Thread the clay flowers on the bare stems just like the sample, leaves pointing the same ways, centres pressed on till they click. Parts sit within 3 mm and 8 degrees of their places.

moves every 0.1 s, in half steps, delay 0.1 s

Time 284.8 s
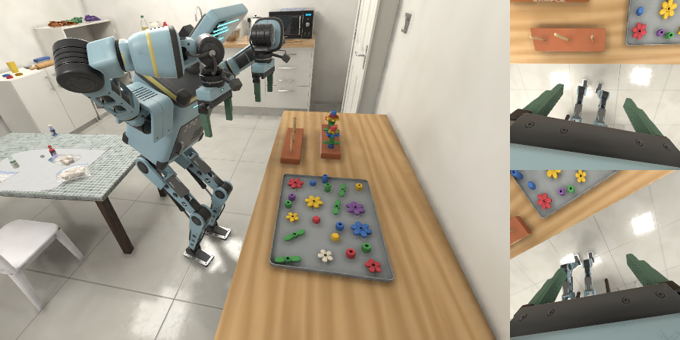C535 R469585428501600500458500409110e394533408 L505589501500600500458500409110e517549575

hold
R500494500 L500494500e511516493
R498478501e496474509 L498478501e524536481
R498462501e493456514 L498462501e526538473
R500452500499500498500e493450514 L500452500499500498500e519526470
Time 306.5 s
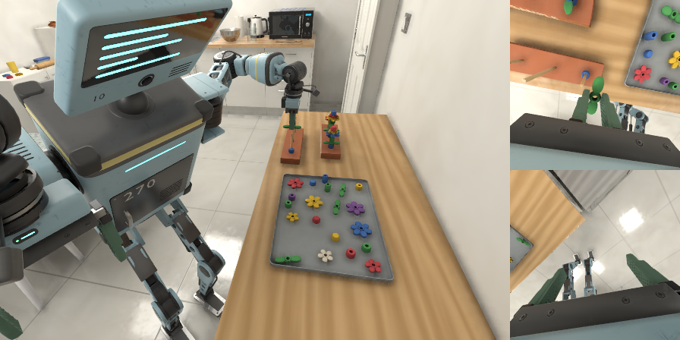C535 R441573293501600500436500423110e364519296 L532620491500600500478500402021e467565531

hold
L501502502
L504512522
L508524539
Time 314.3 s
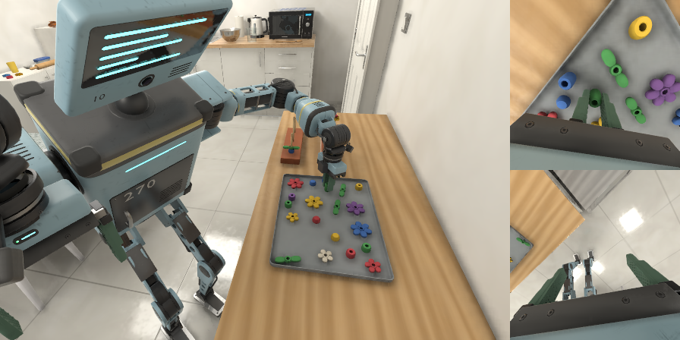C535 R441573293501600500436500423110e364519296 L561653437500600500536500407021e520585503

L475422554500468500500
L467434573500468500500
L462446584501470502500e433462561
L459456587501472502500
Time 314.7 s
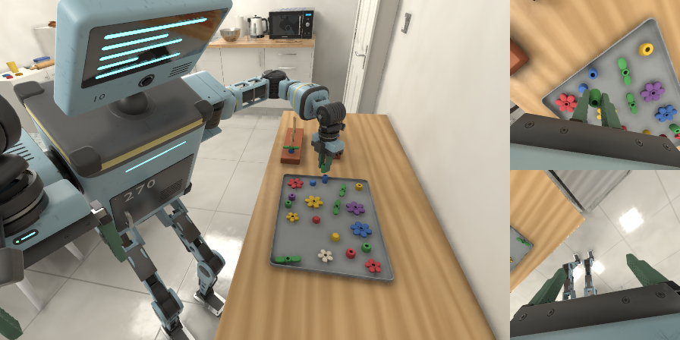C535 R441573293501600500436500423110e364519296 L556638450500600500555500417021e509576514

L459460589500472500500
L458462592501472502500
L457460590501472502500
L457460590500474500500e410476534
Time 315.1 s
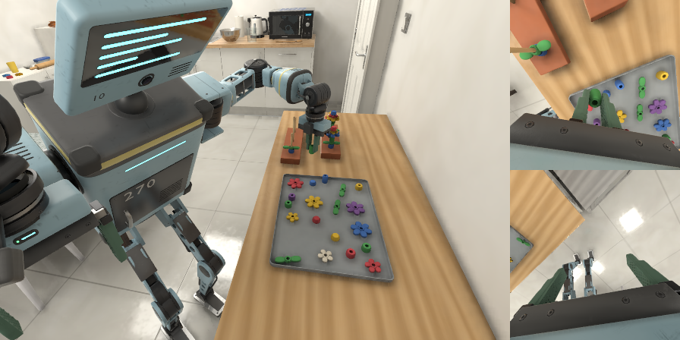C535 R441573293501600500436500423110e364519296 L547629469500600500572500430021e490569525

L459460589502474499500e409484530
L458460592501472502500e411486523
L461462587501474502500e417482516
L467468573500478500500e432488510
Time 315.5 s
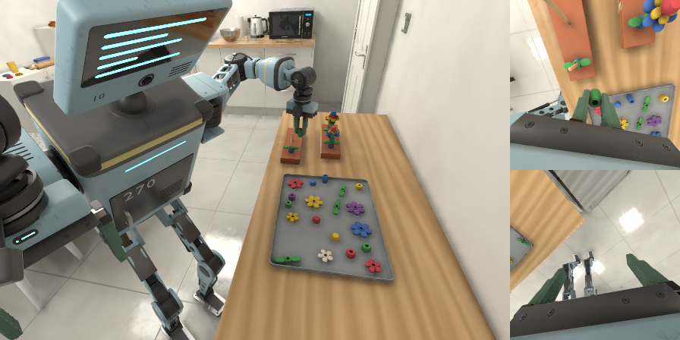C535 R441573293501600500436500423110e364519296 L538621488500600500584500446021e471565530

L476478552500484500500
L489488528
hold
hold
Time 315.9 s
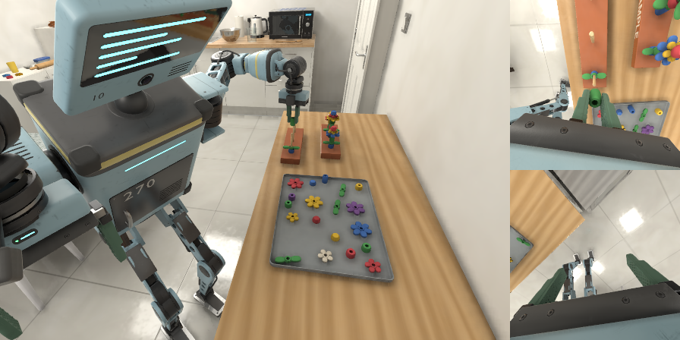C535 R441573293501600500436500423110e364519296 L534617498500600499589500454021e464565531

hold
L500528500502500499496
L498554501502500499509
L498554501500500500500
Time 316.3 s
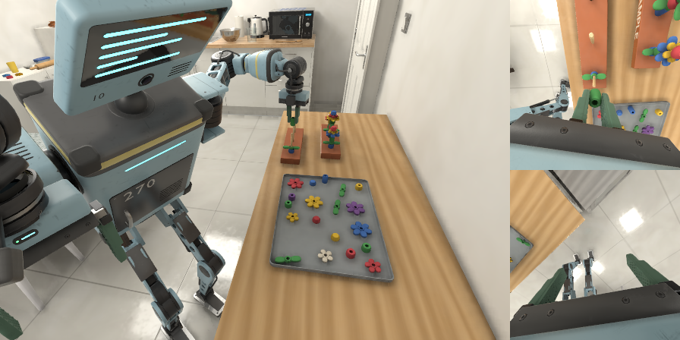C535 R441573293501600500436500423110e364519296 L534621498500600500589500454021e464565531

L500542500
L500546500e504512501
L500560500e505518503
L502568499
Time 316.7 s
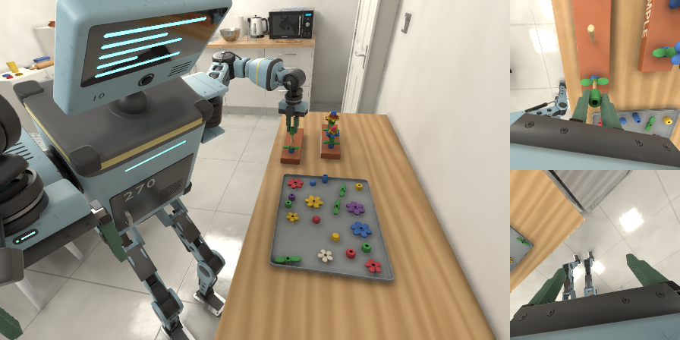C535 R441573293501600500436500423110e364519296 L534633498500600500589500454021e465567531

L502564499
L500544500
L500520500500500500511
L500506500
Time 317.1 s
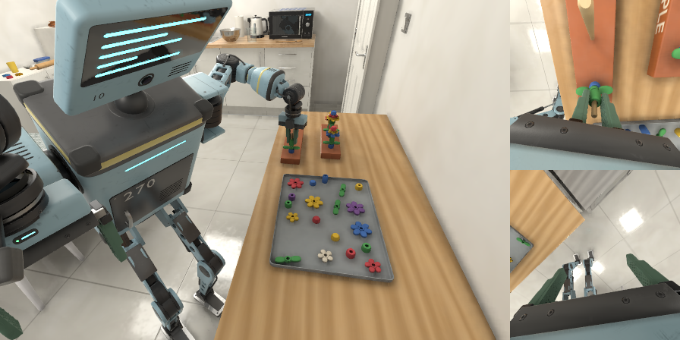C535 R441573293501600500436500423110e364519296 L534643498500600500589500454025e467568531

hold
hold
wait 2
L500468500
L501434498500498500500e484494502
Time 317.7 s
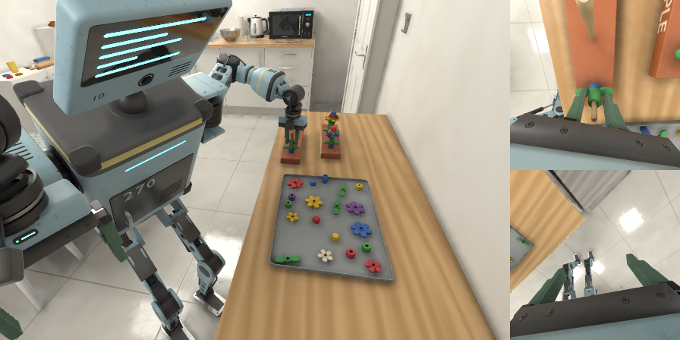C535 R441573293501600500436500423110e364519296 L534643498500600500589500454032e467567531

L503414489500496500500e492494500
L508412475500492500539e510492497
L521438445500488500500e542494493
L534472417500486500500e575502486
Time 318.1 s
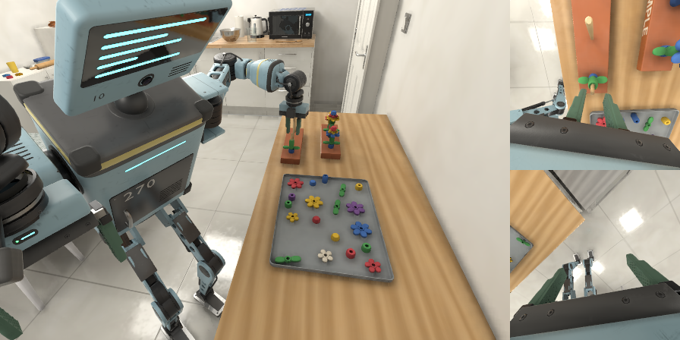C535 R441573293501600500436500423110e364518296 L536624492501600500591499459049e469566531

L539502403501488502500e596512479
L540516401501490502500e599516474
L539520403500490500500e595522469
L539522403500490500500
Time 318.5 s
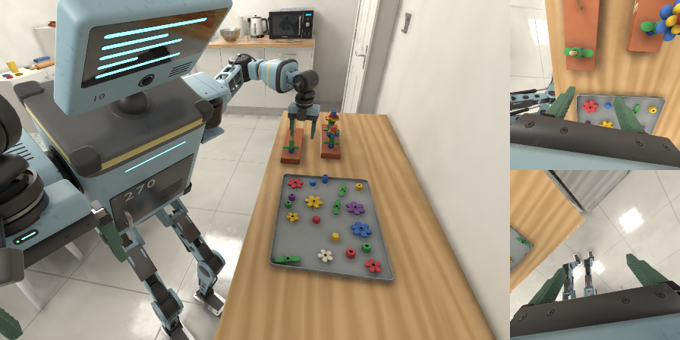C535 R441573293501600500436500423110e364519296 L543625474500600501594501466071e490569525

L539522403498488501500
L539522403498488499500
L538522401499490498500
L539522403500490500500
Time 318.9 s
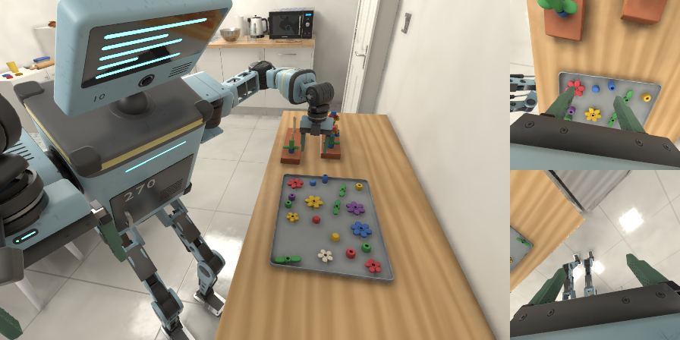C535 R441573293501600500436500423110e364519296 L552631450500600500597500475071e509576514

L539522403500490500500
L539522403499490498500
L539522405499490498500e563534417
L539522403500490500500e556530415
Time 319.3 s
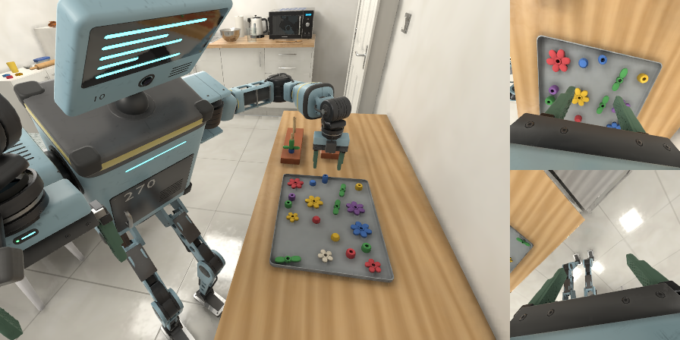C535 R441573293501600500436500423110e364519296 L561636429500600500598500483071e525585497

L538520401500490500500e552528408
L538522401500490500500e545526405
L539522403499490498500
L539522403499490498500
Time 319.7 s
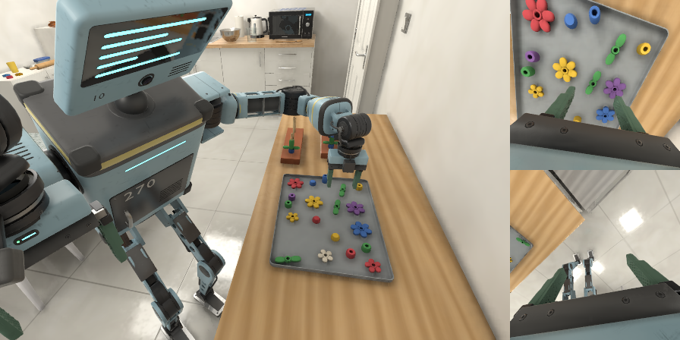C535 R441573293501600500436500423110e364519296 L568640411499600500599501489071e535590476

L539526405499488498500
L537532412499488498500
L528538433499490498500
L517536461499494498500
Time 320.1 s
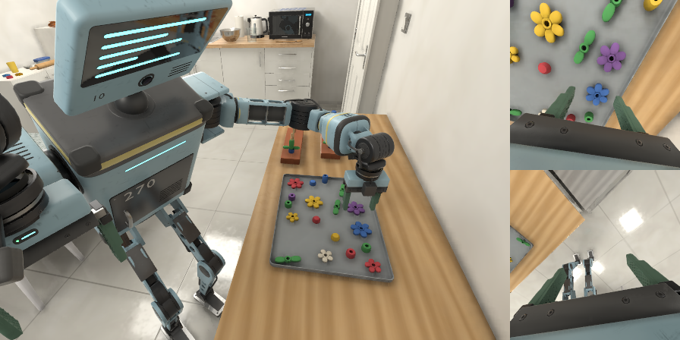C535 R441573293501600500436500423110e364519296 L575646391500600501600500498071e538595457

L508524483
hold
L500500500498500501500
L500500500
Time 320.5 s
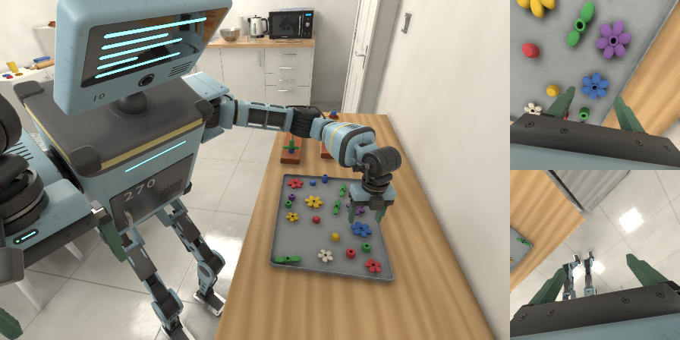C535 R441573293501600500436500423110e364519296 L577650387500600500600500500071e538596454

hold
L500506500500498500500
L501532502500494500500
L501556502500490500500
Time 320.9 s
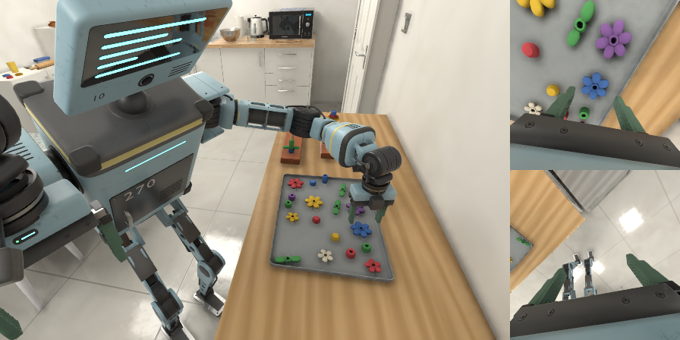C535 R441573293501600500436500423110e364519296 L577651387500600500600500501071e538597454

L501554502500492500500
L500534500
hold
L498504501
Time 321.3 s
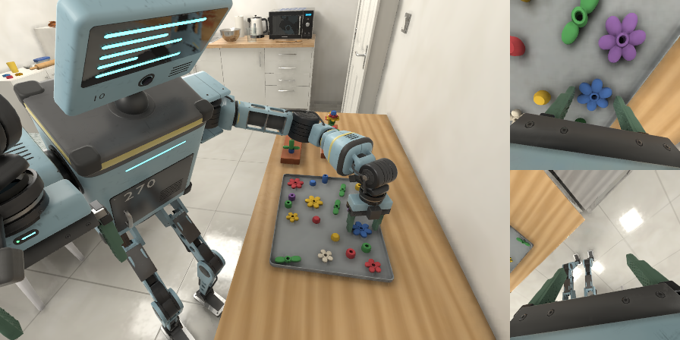C535 R441573293501600500436500423110e364519296 L577661388500600500600500505071e537600454

hold
L501500502500500500483
hold
hold
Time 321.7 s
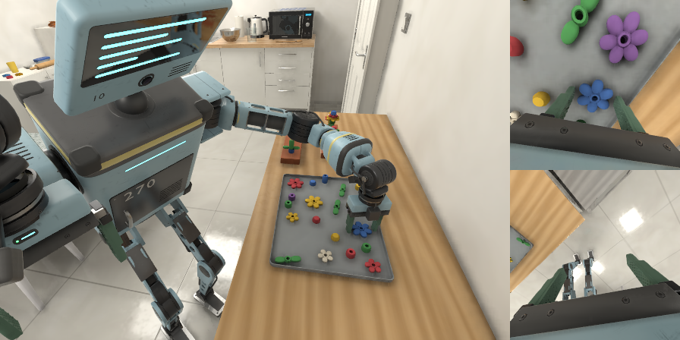C535 R441573293501600500436500423110e364519296 L577661388500600500600500505064e537600454

hold
hold
L500500500500500500496
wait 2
L496472509500502500508
L492448525500504500500
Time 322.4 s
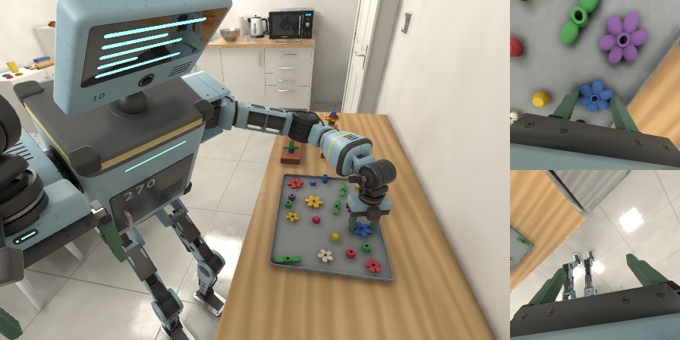C535 R441573293501600500436500423110e364519296 L577659388500600500600500504057e537600455

L483442552500506500500
L473452579500506500500
L469462595500506500500
L468468597501506502500
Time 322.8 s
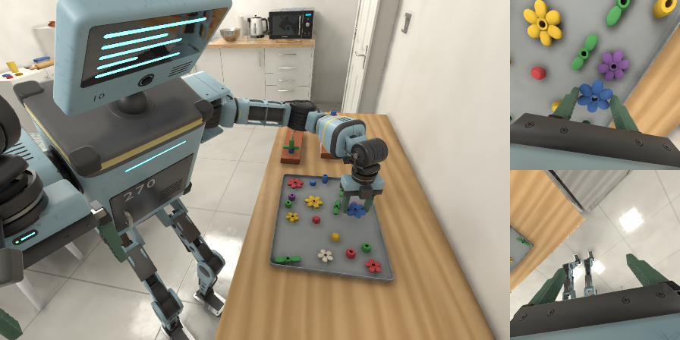C535 R441573293501600500436500423110e364519296 L571647406501600500600499500057e535594472

L468470597501506502500
L468472597501506502500
L468472597501506502500
L468472597501506502500
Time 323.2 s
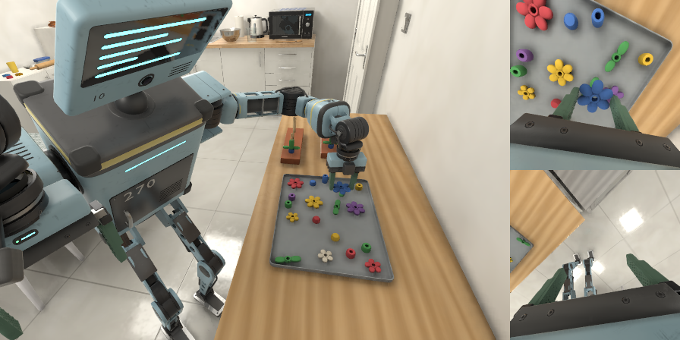C535 R441573293501600500436500423110e364519296 L565642424500600499600500496057e528588492

L468472597502506499500
L468470597500506500500
L468470597501506502500
L468472597501506502500
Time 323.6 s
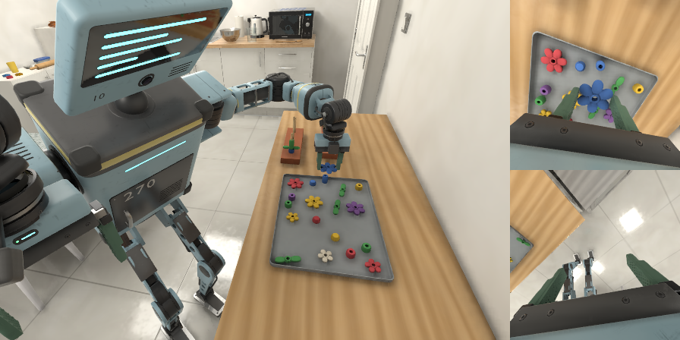C535 R441573293501600500436500423110e364519296 L558635445500600500600500491057e515579509

L470472597500508500500e425462561
L468472597500506500500
L468470597500506500500
L468470597500506500500
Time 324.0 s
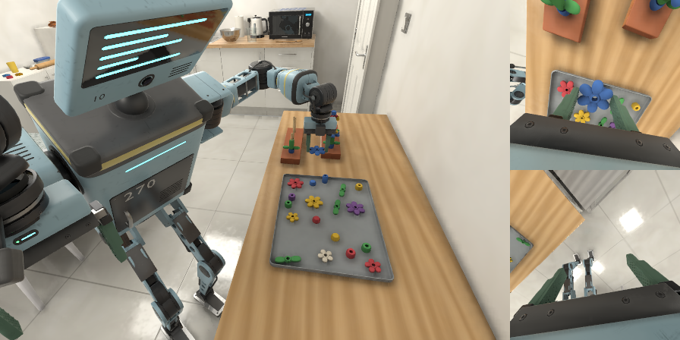C535 R441573293501600500436500423110e364519296 L551628469500600500599500486057e498571521

L470472597501506502500e417474536
L470472597501506502500e421480529
L469472595502506499500e420484525
L469472593502506499500
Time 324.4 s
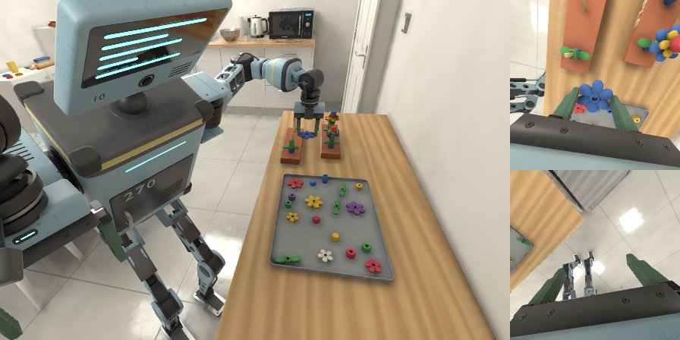C535 R441573293501600500436500423110e364519296 L544622489500600500598500481057e480566528

L474478575
L482482556500504500500
L491492529
hold
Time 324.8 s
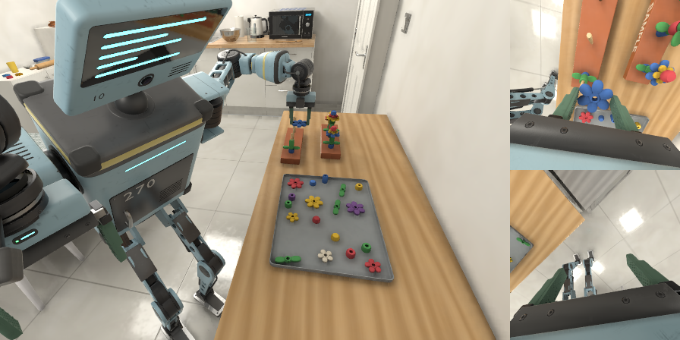C535 R441573293501600500436500423110e364519296 L541619499500600500598500479057e470564530

hold
hold
L478512495500500500509
L459524492
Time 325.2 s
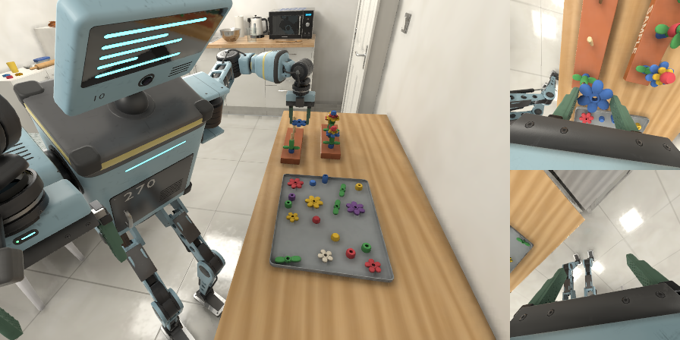C535 R441573293501600500436500423110e364519296 L539620499500600500598500479057e469563530

L463532493e472504503
L479536497e486506502
L492536500e496508501
L498534501e501508502
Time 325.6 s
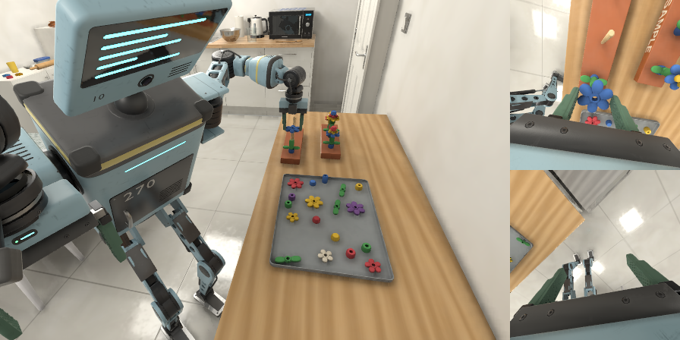C535 R441573293501600500436500423110e364519296 L534628498500600500598500479057e464564531

L500542500
L500550500
L502538501
L502520501500498500510
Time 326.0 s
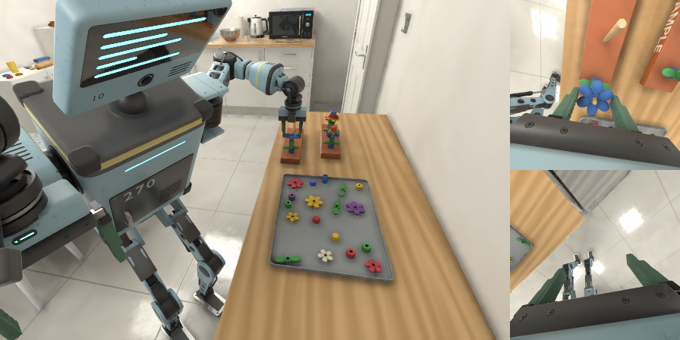C535 R441573293501600500436500423110e364519296 L534636498500600500598500478058e466565531

hold
hold
hold
L499500498
hold
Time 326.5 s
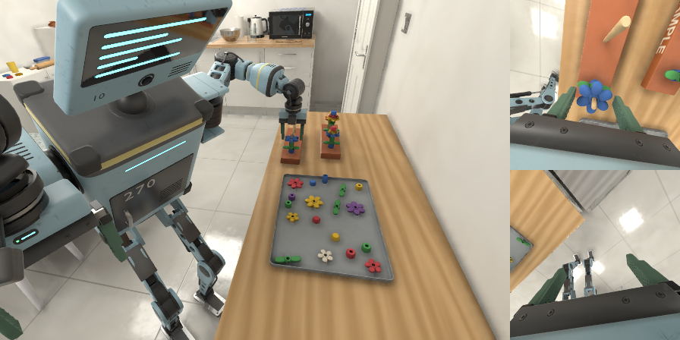C535 R441573293501600500436500423110e364519296 L534637498500600500598500479068e466565531

L500500500
hold
hold
L499470496
L498444486500498500487e496496499
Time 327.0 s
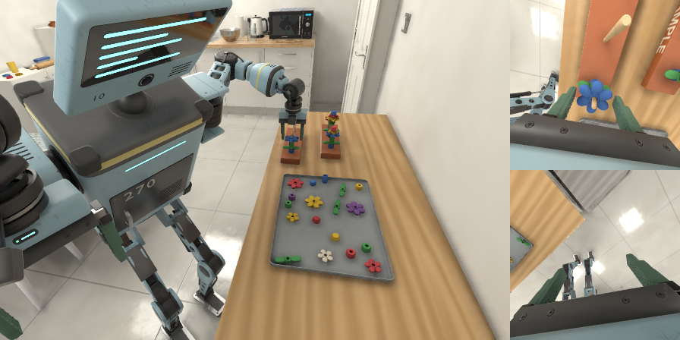C535 R441573293501600500436500423110e364519296 L534633497500600500598500480068e466565531

L496454452500494500500e512502499
L492482415500492500500
L491504395501490502500
L490516393501490502500
